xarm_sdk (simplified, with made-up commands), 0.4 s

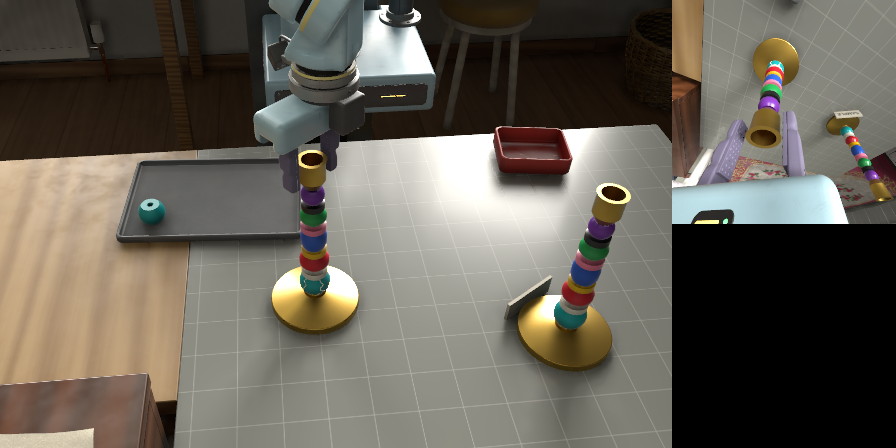R 702 -42 213, 0 0 -100, -63 78 0, 44. Camera 1293 -91 656, -74 8 -67, 10 100 0
arm.set_servo_cartesian([702.0, -42.1, 212.6, 180.0, 0.1, -141.1])
arm.set_gripper_position(515)

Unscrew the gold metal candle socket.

arm.set_servo_cartesian([719.5, -37.8, 211.8, 180.1, -0.3, -192.4])
